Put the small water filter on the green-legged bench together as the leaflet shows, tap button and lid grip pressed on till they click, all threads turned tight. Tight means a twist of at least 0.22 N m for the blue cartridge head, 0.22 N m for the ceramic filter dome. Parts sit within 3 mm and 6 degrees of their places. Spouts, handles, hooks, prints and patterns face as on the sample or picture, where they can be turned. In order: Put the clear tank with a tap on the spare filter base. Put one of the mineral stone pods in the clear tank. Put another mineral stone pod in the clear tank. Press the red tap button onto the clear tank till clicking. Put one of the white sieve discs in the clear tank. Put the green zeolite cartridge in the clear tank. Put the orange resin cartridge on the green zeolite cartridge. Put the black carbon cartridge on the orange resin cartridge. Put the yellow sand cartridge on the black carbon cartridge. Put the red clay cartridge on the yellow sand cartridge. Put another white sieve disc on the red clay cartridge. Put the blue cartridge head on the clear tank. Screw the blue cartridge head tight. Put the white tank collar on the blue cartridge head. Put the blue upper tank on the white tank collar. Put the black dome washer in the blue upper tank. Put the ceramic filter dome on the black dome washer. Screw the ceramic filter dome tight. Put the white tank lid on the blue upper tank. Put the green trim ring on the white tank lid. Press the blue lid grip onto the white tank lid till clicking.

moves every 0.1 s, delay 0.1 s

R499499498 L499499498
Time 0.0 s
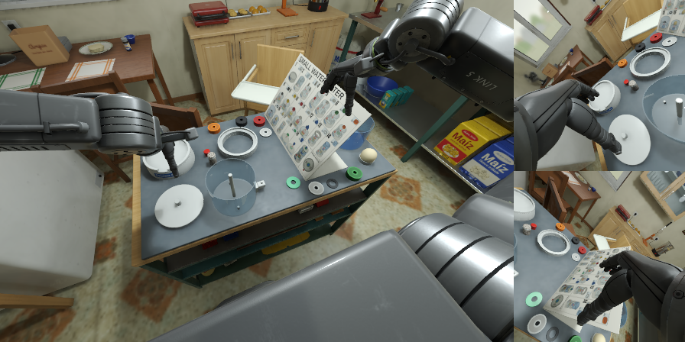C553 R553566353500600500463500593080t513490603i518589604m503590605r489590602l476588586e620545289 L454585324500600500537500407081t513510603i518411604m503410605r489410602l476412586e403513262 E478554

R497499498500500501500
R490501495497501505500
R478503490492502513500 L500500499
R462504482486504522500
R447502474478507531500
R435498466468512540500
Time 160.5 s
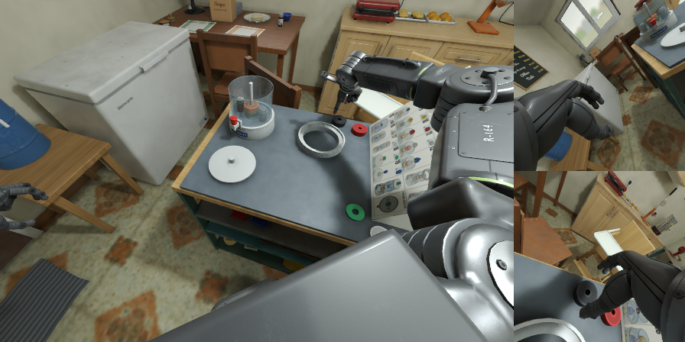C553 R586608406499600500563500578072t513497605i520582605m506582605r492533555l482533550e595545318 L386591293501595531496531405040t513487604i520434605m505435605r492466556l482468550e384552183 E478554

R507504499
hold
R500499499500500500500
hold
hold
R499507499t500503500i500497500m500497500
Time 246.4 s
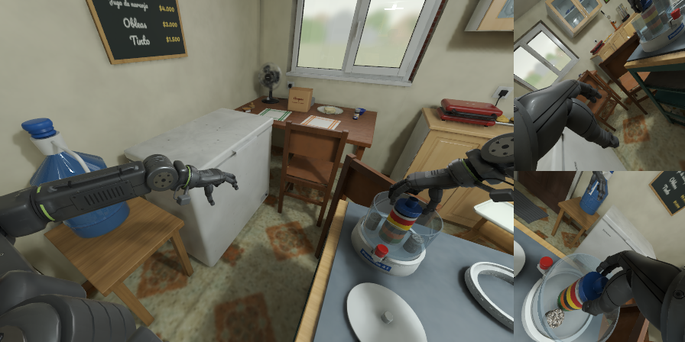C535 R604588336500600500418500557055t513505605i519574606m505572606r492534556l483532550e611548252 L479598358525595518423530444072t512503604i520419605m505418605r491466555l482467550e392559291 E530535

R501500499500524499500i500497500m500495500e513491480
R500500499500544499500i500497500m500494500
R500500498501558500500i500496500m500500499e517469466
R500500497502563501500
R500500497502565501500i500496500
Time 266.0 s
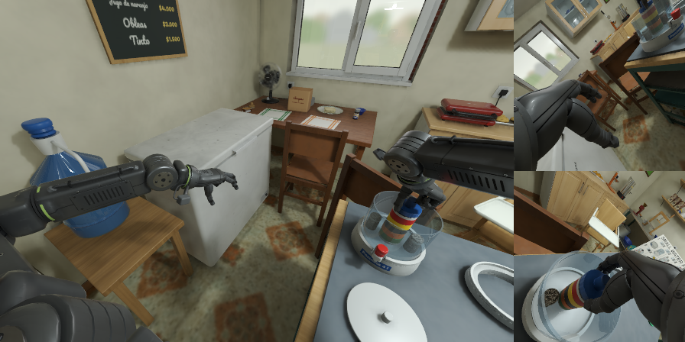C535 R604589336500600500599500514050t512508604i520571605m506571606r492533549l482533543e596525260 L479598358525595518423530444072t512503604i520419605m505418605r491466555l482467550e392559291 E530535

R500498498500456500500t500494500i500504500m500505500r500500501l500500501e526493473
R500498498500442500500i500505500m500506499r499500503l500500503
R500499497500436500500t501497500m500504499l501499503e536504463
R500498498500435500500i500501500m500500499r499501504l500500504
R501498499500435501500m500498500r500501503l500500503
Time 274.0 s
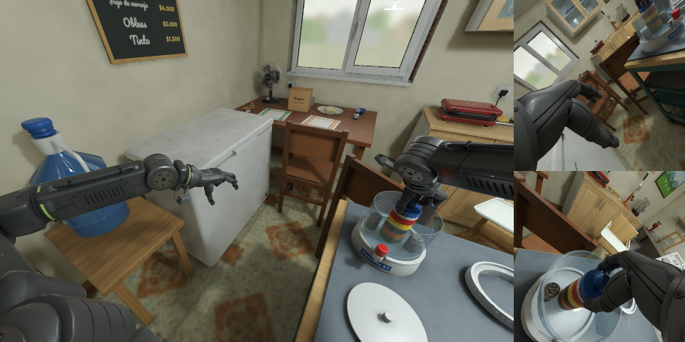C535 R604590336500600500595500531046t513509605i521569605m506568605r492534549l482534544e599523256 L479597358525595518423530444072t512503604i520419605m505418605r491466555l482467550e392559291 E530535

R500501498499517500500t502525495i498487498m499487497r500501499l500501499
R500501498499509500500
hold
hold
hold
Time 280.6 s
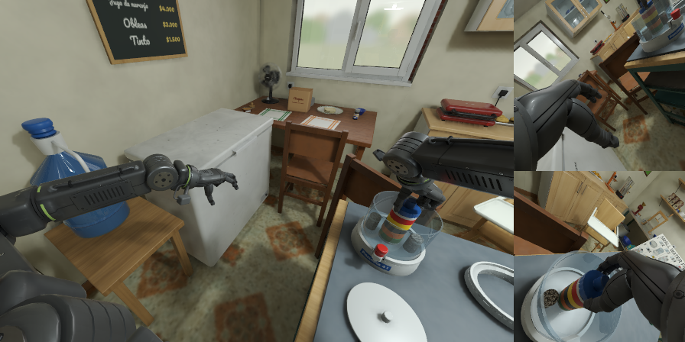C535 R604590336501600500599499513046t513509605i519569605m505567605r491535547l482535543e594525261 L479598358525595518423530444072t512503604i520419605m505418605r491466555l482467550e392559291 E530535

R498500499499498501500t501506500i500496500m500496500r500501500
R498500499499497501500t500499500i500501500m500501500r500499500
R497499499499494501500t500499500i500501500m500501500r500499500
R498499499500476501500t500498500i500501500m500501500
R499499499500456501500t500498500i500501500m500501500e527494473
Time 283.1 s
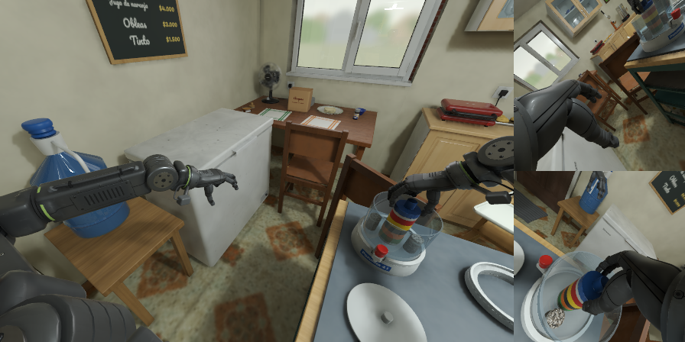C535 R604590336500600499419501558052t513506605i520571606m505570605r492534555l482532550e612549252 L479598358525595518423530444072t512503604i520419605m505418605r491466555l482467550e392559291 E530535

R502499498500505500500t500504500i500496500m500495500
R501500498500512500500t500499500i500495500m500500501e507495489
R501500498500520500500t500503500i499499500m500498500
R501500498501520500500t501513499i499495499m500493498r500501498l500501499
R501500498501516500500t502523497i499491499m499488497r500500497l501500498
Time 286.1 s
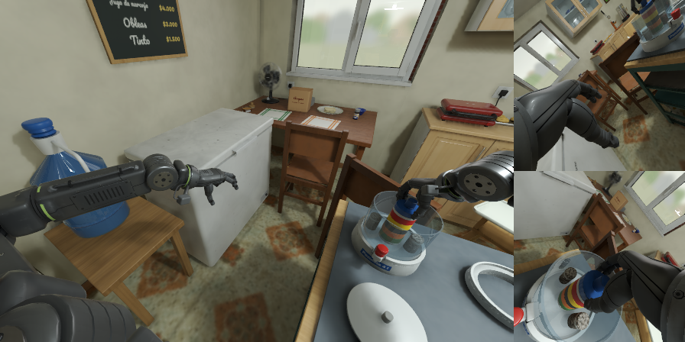C535 R604590336500600500513500599046t512509604i520568605m505568605r491535547l482535543e615530240 L479598358525595518423530444072t512503604i520419605m505418605r491466555l482467550e392559291 E530535

R500501498500510499500
R500502498500510500500
R500501498500510500500
R501501498500510500500e498500504
R500501498500511500500
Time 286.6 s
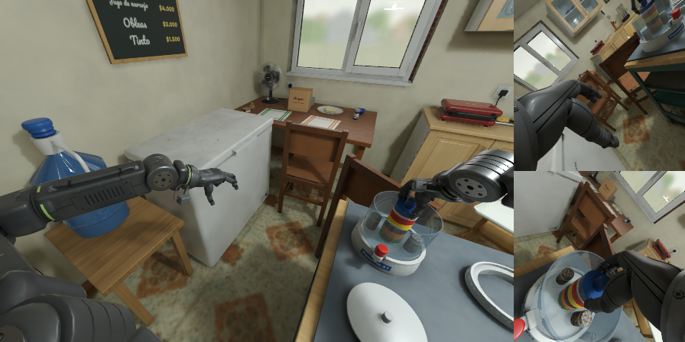C535 R604590336500600500527500596046t512509604i520568605m505569605r491535547l482535543e613528241 L479598358525595518423530444072t512503604i520419605m505418605r491466555l482467550e392559291 E530535

R500502498500517500500
R500502498500523499500
R500501498500528499500
R500502498500530500500
R500502498500530500500
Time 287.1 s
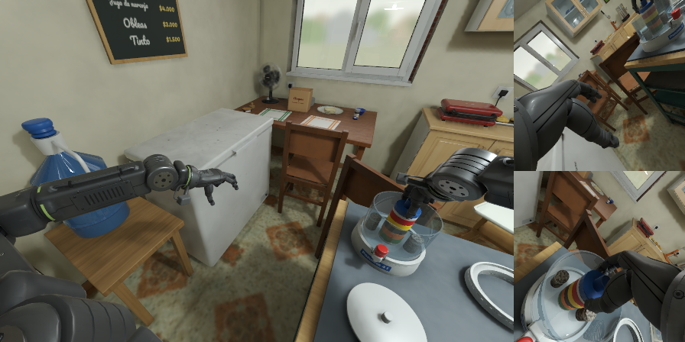C535 R604590336500600500555500583046t512510604i520568605m505569605r491535547l482535543e611526245 L479598358525595518423530444072t512503604i520419605m505418605r491466555l482467550e392559291 E530535

R500501498500529500500
R500501498500524499500
R500500499500497500500
hold
R501500498t506525496r500501499
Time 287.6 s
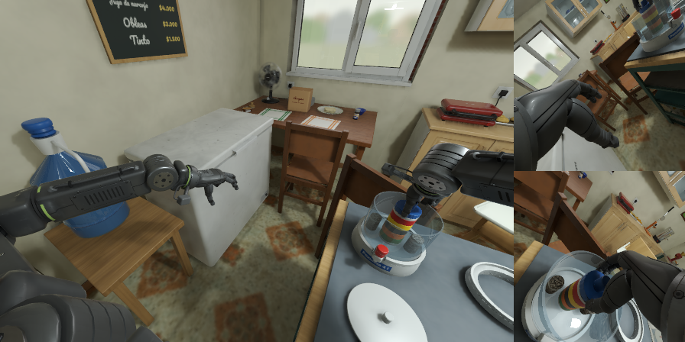C535 R604590336500600500574500568046t511509604i520568605m505569605r491535547l482535543e606525249 L479598358525595518423530444072t512503604i520419605m505418605r491466555l482467550e393559290 E530535

hold
hold
R499500499500501500500t501525496m500486497
R498500498500503500500
R498500498500511500500e491496508
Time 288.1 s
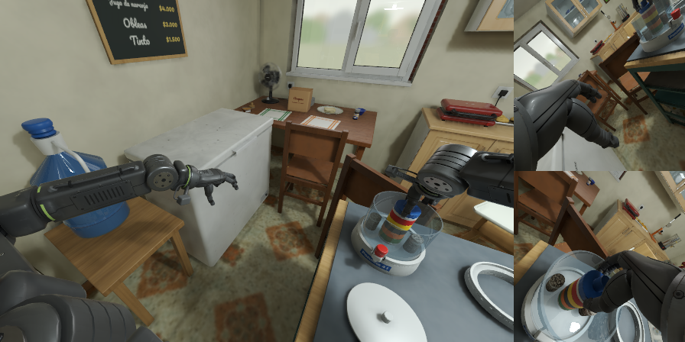C535 R604590336500600500571500571046t513509604i520568605m505568605r491536547l482535543e608525248 L479598358525595518423530444072t512503604i520419605m505418605r491466555l482467550e392559291 E530535

R498501499500518500500
R498501499500524500500
R499501498500525500500
R500499498500492500500t507524496m499484496
hold
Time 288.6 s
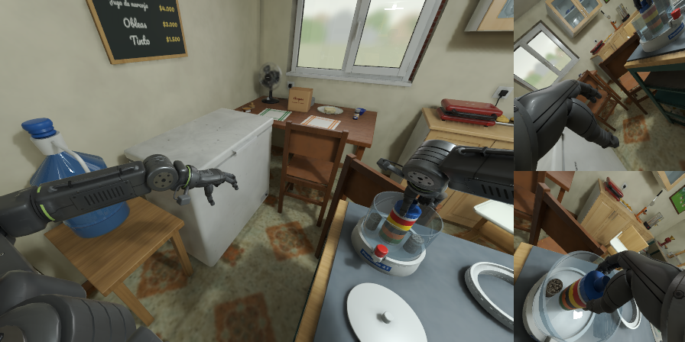C535 R604590336500600500587500550046t508510604i520567605m506570605r491536547l482535543e603525253 L479598358525595518423530444072t512503604i520419605m505418605r491466555l482467550e392559291 E530535

Rt509525496
hold
Rt502525495
R498499499500501500500
R498500499501502499500
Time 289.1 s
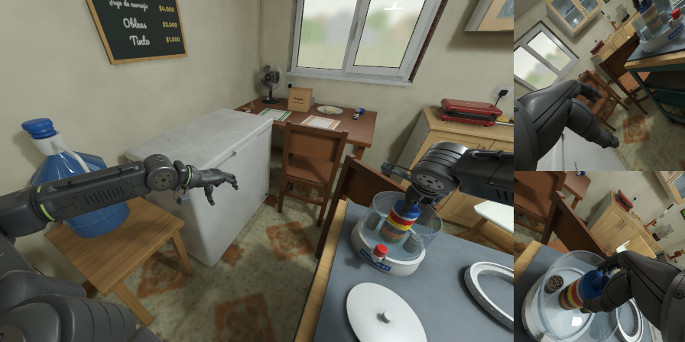C535 R604590336500600500578501563046t513509605i520568605m505568605r491536547l482535543e606525250 L479598358525595518423530444072t512503604i520419605m505418605r491466555l482467550e392559291 E530535

R498500499501507499500e492497507
R498500499501516500500
R498500499500524500500
R499501499500528500500
R499501499500526500500t508525496
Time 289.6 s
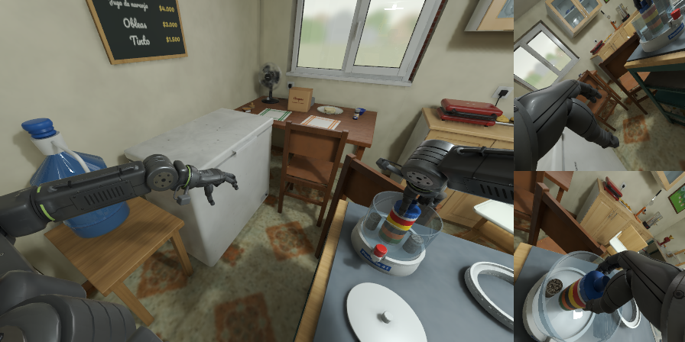C535 R604590336500600500588500547046t508510604i520567605m506569605r491536547l482535543e603524253 L479598358525595518423530444072t512503604i520419605m505418605r491466555l482467550e392559291 E530535

R500499499500495500500
R500499498t512525496
hold
hold
hold
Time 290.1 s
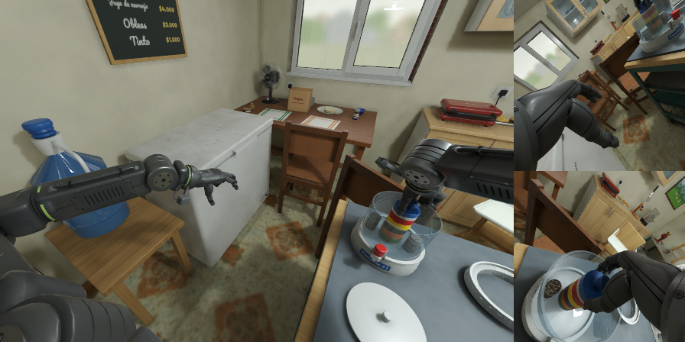C535 R604590336500600500588500547046t512509604i520567605m505569605r491536547l482535543e602525254 L479598358525595518423530444072t512503604i520419605m505418605r491466555l482467550e392559291 E530535

R499500500500503500500
R499501499501505500500
R499501499501505500500
hold
hold
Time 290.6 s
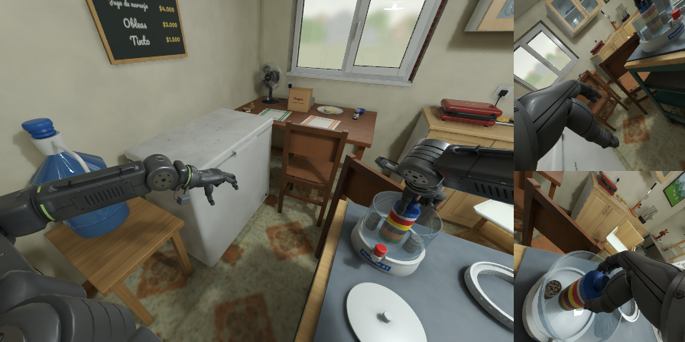C535 R604590336500600500590500544046t511509604i520567605m505569605r491536547l482535543e602525254 L479598358525595518423530444072t512503604i520419605m505418605r491466555l482467550e392559291 E530535

hold
R500501499500503500500e495499505
R499502499500505500500
R499502499500505500500
hold
Rt510525495i498488499
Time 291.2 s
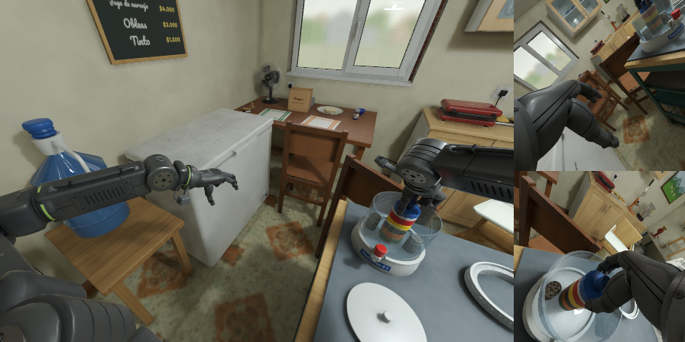C535 R604590336500600500591500541046t510509604i520567605m506569605r491536547l482535543e601525255 L479598358525595518423530444072t512503604i520419605m505418605r491466555l482467550e392559291 E530535

hold
hold
R500500499500500500500t511525495
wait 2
R500500499t512526495
R500500499500500500500
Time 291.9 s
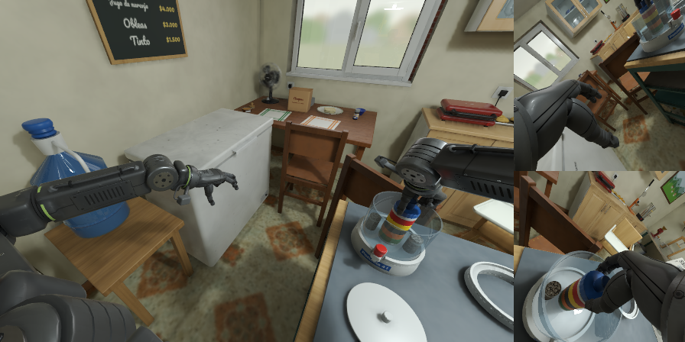C535 R604590336500600500591500541046t510509604i520567605m506569605r491536547l482535543e601525255 L479598358525595518423530444072t512503604i520419605m505418605r491466555l482467550e392559291 E530535

hold
hold
hold
R500501499500503500500t508518498i498491499m499489498 L510500494501502501500t500497500i499503500m500503500
R499502499500504500500t503505500i499497500m500497500 L522500489502505503500t500491500i499509500m500509500
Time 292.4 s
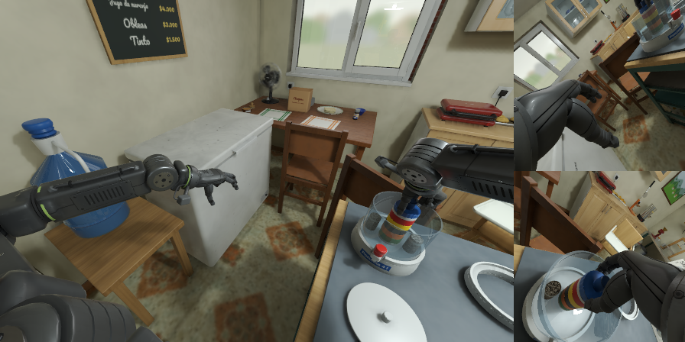C535 R604590336500600500591500542046t511509604i520567605m506569605r491536547l482535543e601525255 L479598358525595518423530444072t512503604i520419605m505418605r491466555l482467550e392559291 E530535

Rt500499500i500501500m500501500 L538500482503509505500t500488500i500512500m500512500
Rt501499500i500501500m500501500 L550500476504511506500t500498500i500501500m500501500
R500501499t501498500i500502500m500501500 L561500471505514507500t501492500i500503500m500504500r500500499l500500499
R501497499t501498500i500502500m500501500 L567500468506515508500t500497500i500503500m500504500r501500500l500500499
R501486498t501493500i500506500m500505500r500500501l500500501 L570501466507516508500t500496500i500503500m500503500r501500500e548481552
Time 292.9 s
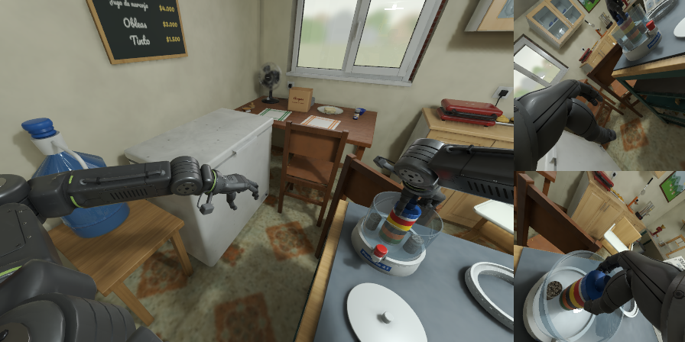C535 R604591336500600500592500539051t511507604i520570605m506572605r491536547l482535543e601525255 L498598349519596520413526458052t513492605i520428606m505427605r491466555l482467550e399555302 E530535

R501474497500499500500t501495500m500506500r500499503 L571501465507516508500t500489499i500507500m500507499r500500498l500500499
R502465493499489499500t501497500m500504500l500499504 L570501465507516508500t500498500i500501500m500502500r499500500l500500501
R504463487497477497500t501500500m499500500r500499505l500499503 L570501465506516508500t501492499i500505499m500505499r499500499l500500499
R507471478496466495500l501498503e522485463 L571501465507516507500t500505500i500498500m500498500r500500502l500500501e577485537
R510482470495459494500t500501500m500499500r500500503l501499503e529490455 L571500465508517506500r500500501e581486528
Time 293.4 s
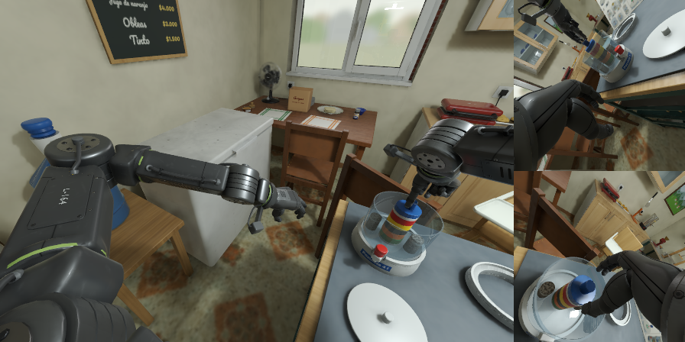C535 R604579334502600498584499554061t512502604i520576605m505577605r491535551l481534547e603520250 L529599335512596526403517483037t513484604i520434605m505434605r491466554l482467549e424547323 E530535

R513493462495457494500e533498448 L571501465508517506500e583487521
R514498458496456494500r500500502e535506443 L570501465508516506500e584489512
R514503457497456493500l500500501e533514441 L570501466508516506500e584490504
R513508457498456493500l500500501e530521442 L568501467509516505500e581491496
R513514458499456492500e526526445 L562501470508515505500
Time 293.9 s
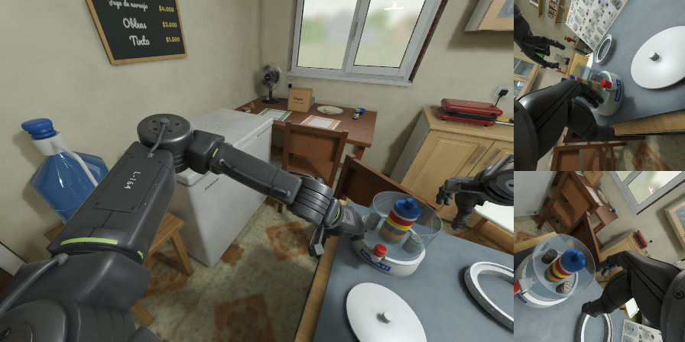C535 R610577318515599497533498594060t512503604i520576605m506576605r491534554l482533549e616520227 L560600320510593534401507509046t513490604i520431606m505432605r491466555l482467550e460541332 E530535

R512520461499456492500r500499501e524536449 L553501474507513504500
R510526467500456492500e520541457 L540500481505509503500
R507532473501456493500e515541466 L527500487503506502500
R505535481503456493500e510536477 L514499494502504501500
R503536487504456493500e507532486 L505499498
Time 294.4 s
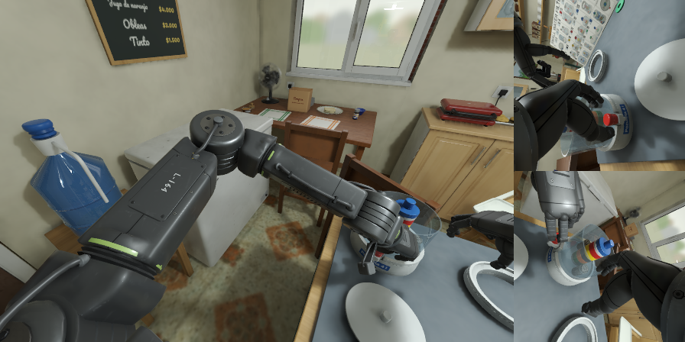C535 R615589303524596513460497592060t512503604i520576605m506576605r491534556l482533550e626538204 L580601311510591541403499525046t513490604i520431606m505432605r491466555l482467550e486538327 E530535

R502539492505455493500e505529496
R501541494505455494500 L499499500500500499500
R501542496506457494500
R500540497506460494500
R499533498505467495500
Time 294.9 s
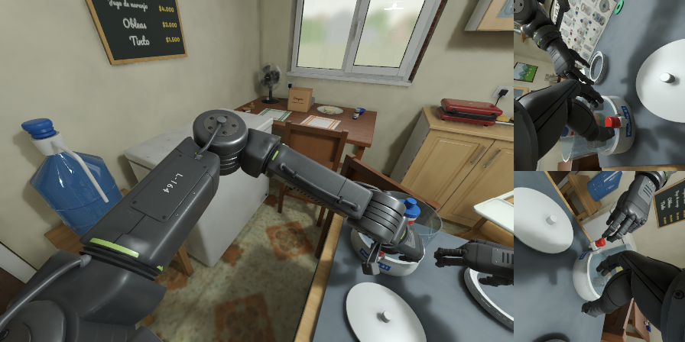C535 R616605301518593533415498553060t512503604i520576605m506576605r491534556l482533550e628548203 L580600311511591541403500526046t513490604i520431606m505432605r491466555l482467550e487538327 E530535

R498524499503475496500
R498513500502486498500
hold
hold
hold
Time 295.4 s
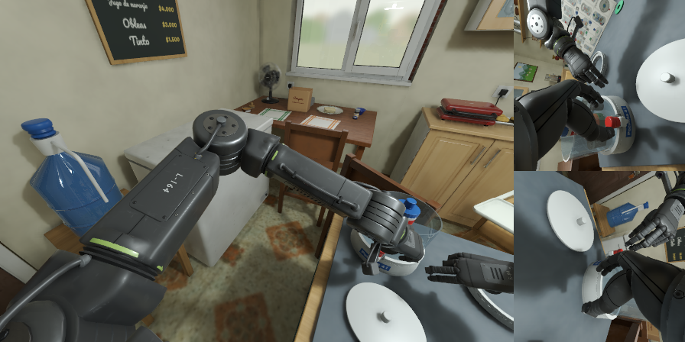C535 R616613301511591541404500528060t512503604i520576605m506576605r491534556l482533550e628554208 L580600311511591541403500526046t513490604i520431606m505432605r491466555l482467550e487538327 E530535

R499499499
hold
hold
R498499500 L498500500
R498499501 L497500500
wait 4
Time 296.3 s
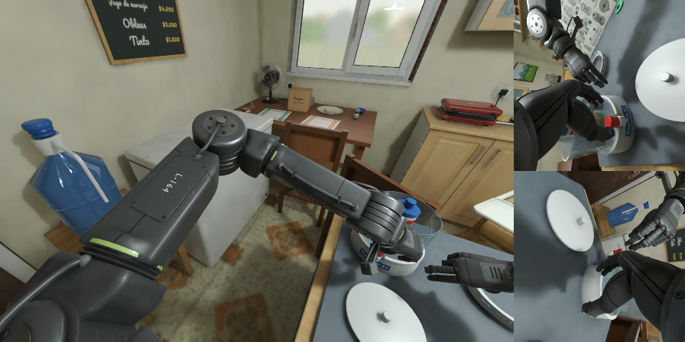C535 R616613301512591540404500528060t512503604i520576605m506576605r491534556l482533550e628554208 L580600311511591541403500526046t513490604i520431606m505432605r491466555l482467550e487538327 E530535

B500497500
B500489500
B500477500
B499466499
B499456499
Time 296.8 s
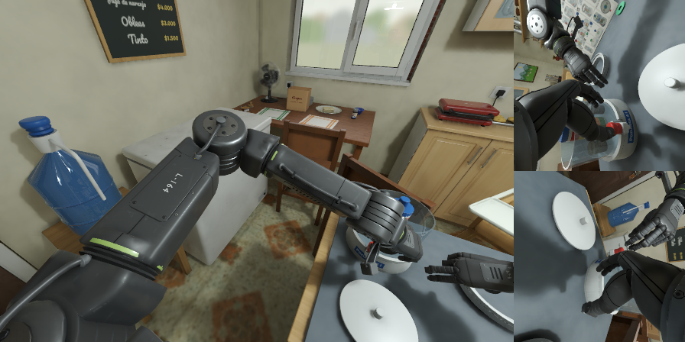C535 R616613301512591540404500528060t512503604i520576605m506576605r491534556l482533550e628554208 L581600311511591541403501526046t513490604i520431606m505432605r491466555l482467550e487538327 E530535

R502500497 B499449499
B499444499
B499443498
B500445498
B500449499
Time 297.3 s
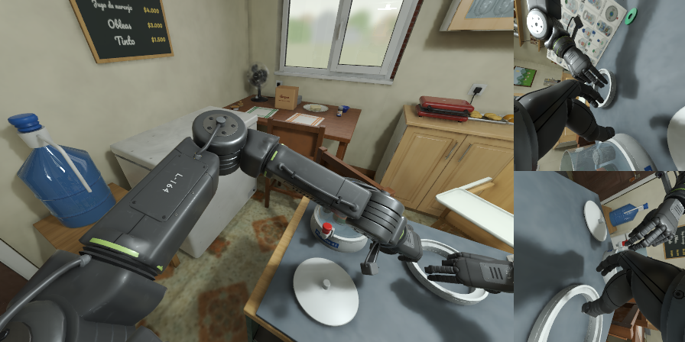C535 R616613301511591541404500528060t512503604i520576605m506576605r491534556l482533550e625554210 L580600311511591541403500526046t513490604i520431606m505432605r491466555l482467550e484538329 E530535

B499454499
B499463499
B500474500
B500485500
hold
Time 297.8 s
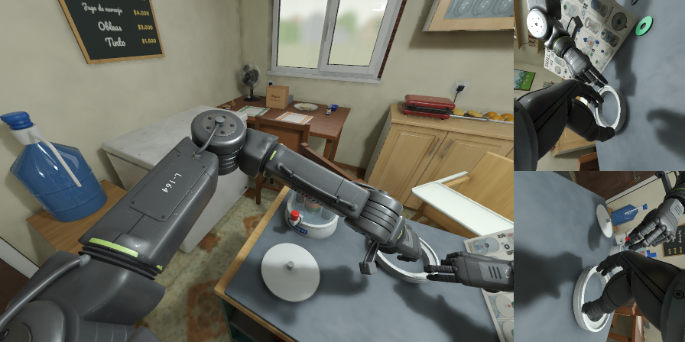C535 R615613302511591541404500528060t512503604i520576605m506576605r491534556l482533550e626554210 L579600311511590541403500526046t513490604i520431606m505432605r491466555l482467550e484538329 E530535

L497499501
hold
hold
hold
hold
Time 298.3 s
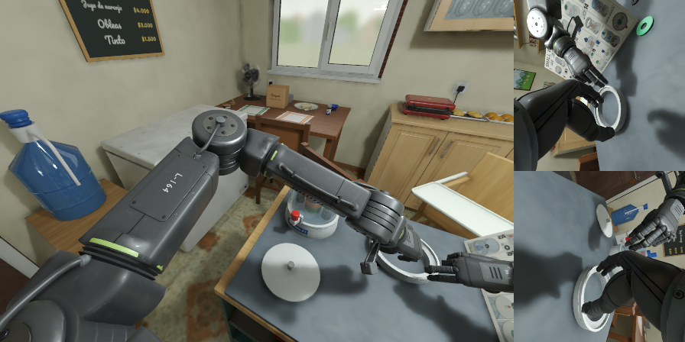C535 R616613301512591540404500528060t512503604i520576605m506576605r491534556l482533550e628554208 L580600311511591541403500526046t513490604i520431606m505432605r491466555l482467550e487538327 E530535

hold
hold
hold
hold
hold
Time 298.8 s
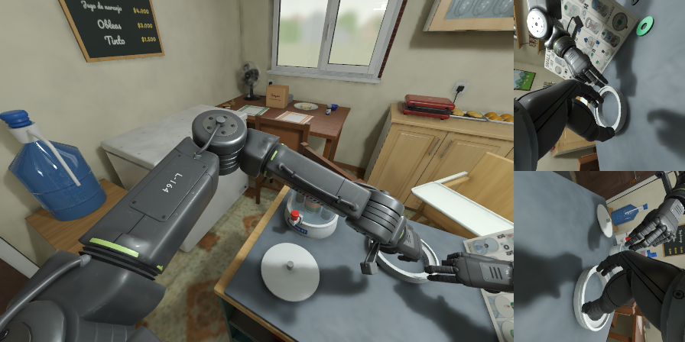C535 R616613301512591540404500528060t512503604i520576605m506576605r491534556l482533550e628554208 L580600311511591541403500526046t513490604i520431606m505432605r491466555l482467550e487538327 E530535

R504501507 L503506507
R509503517 L508514516
R516506529500499500500 L515524528
R521509536 L520531536
R523510539 L522533540
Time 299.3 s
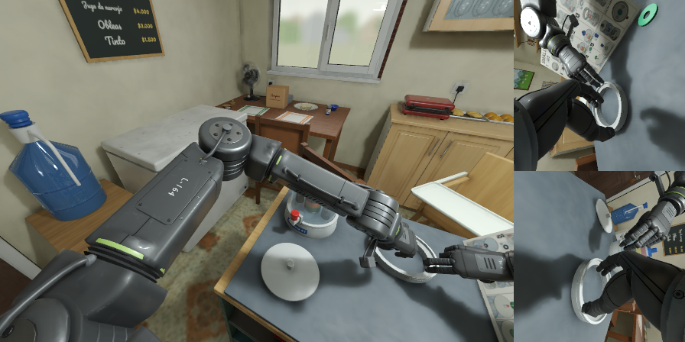C535 R620615308511591540404500527060t512503604i520576605m506576605r491534556l482533550e628556214 L584606318511591541403500526046t513490604i520431606m505432605r491466555l482467550e488542327 E530535

R522509537501499499500e487510548 L521532538e520522494
R517506530 L517525531e516520494
R512504522 L512518522e514514494
R506502513 L506510512e509510496
hold
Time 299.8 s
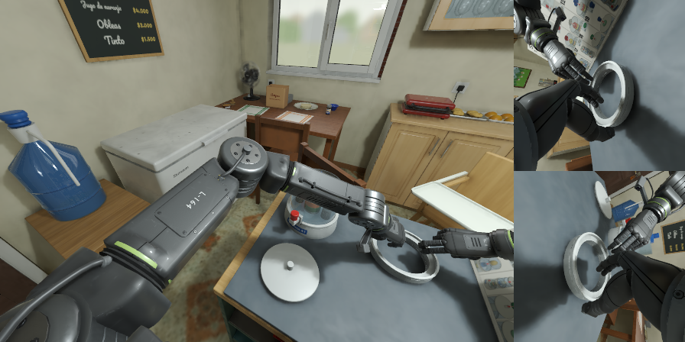C535 R628618321510591541403499526060t512503604i520576605m506576605r491534556l482533550e623560231 L592618331511591541403500526046t513490604i520431606m505432605r491466555l482467550e495551325 E530535

hold
hold
hold
R499506500t500503500i500498500m500497500 L499507501
R499514500t500506500i500496500m500495500 L500515502
R499520500i500496500m500495500 L500521502
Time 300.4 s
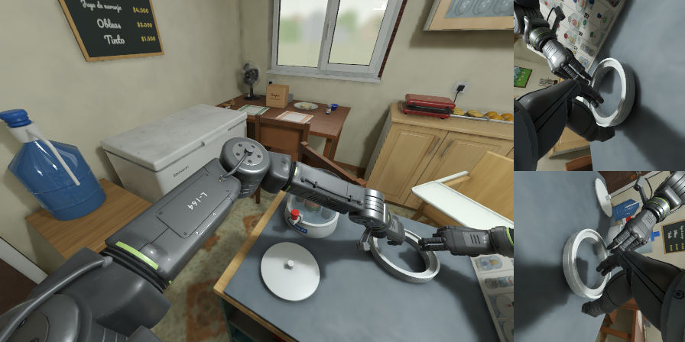C535 R629618322511590541403500526059t512503604i520575605m506575605r491534556l482533550e622560234 L593618332511591541403500526046t513490604i520431606m505432605r491466555l482467550e496551324 E530535

R500521500499500500500t500505500i500496500m500495500 L499522501
R499520500i500499500m500499500 L499520500
R499517500t501510500i500495500m500495499r500500499l500500499 L498518499
R499511500t500502500i500499500m500498500r500501500l501500500 L498511499
Rt501510499i500494500m500494499r500500499l501500499
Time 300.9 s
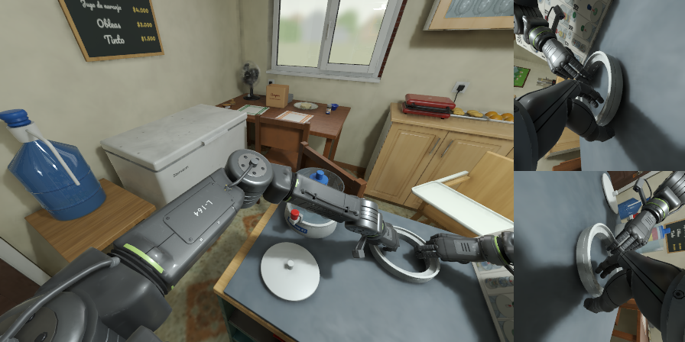C535 R629627323511591540403500526046t513511604i520570605m505569605r492533555l482533550e620566236 L593627333511591541403500526046t513490604i520431606m505432605r491466555l482467550e498557324 E530535

Rt500496500i500500499m500501500r500500501l500500501
Ri500501500
R498499499i500502500
Rt500503500i500497500m500497500 Lt500496500i500503500m500502500
Ri500495500m500495500 Lt500494500i500505500m500505500
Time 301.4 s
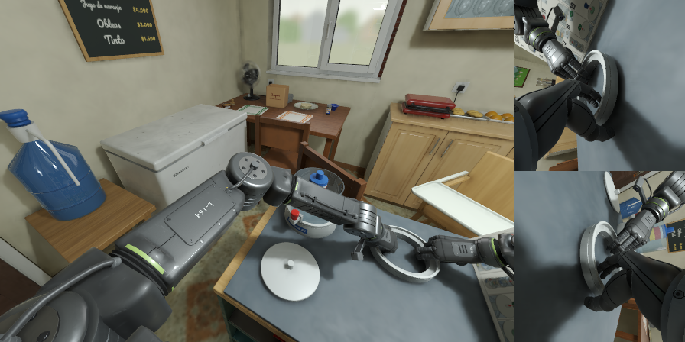C535 R629629323511591540403500526044t513511604i520568605m506568605r492534556l482533550e620566237 L593629333511591541403500526046t513490604i520431606m505432605r491466555l482467550e498558324 E530535

R498499500501500499500t500505500i500495500
Rt500504500i500495500m500495500 Lt500496500i500505500m500505500
Rt499504500i500495500m500495500 L498500499t500496500i500506500m500504500
R498499499t499504500i500495500 Li500506500m500504500
Rt500504500i500495500m500496500 Lt500496500i500506500m500504500
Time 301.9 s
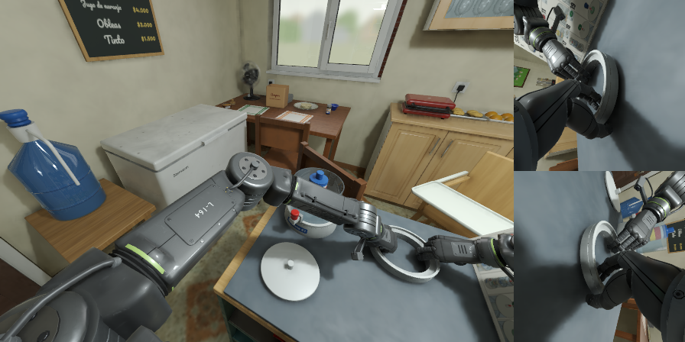C535 R629629323511590541403500526031t513517604i520561605m505561605r492534556l482533550e620566236 L593629333511591541403500526032t513483604i520438606m505438605r491466555l482467550e498558324 E530535

Rt500504500i500495500m500496500 Lt500496500i500506500m500504500
Rt500504500i500495500m500496500 Lt500496500i500506500m500504500
Rt500504500i500495500m500496500 L499499499t500496500i500506500m500504500
Rt500504500i500495500m500496500 Lt500496500m500504500
Rt500504500i500495500m500495500 Lt500496500i500501499m500504500
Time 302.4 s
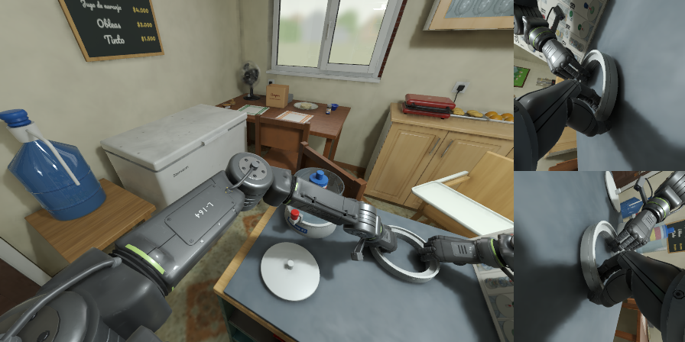C535 R629629323511590541403500526018t513523605i520554605m505555605r492534556l482533550e620566236 L593629333511591541403500526020t513478604i520447606m505444605r491466555l482467550e498559324 E530535

Rt500505500i500500499m500495500 Lt500496500m500504500
Rt500503499i499497499m500499499r500500499 Lt500495500m500504500
Rt501509497i499495498m500497498r500500498l501500498 Lt500497499i499504499m500501499
Rt501514495i499491498m499495497r500500497 Lt501492497i499507498m500503498r500500498l501500499
Rt501515495m499494497 Lt501487495i499509498m500506497l501500498
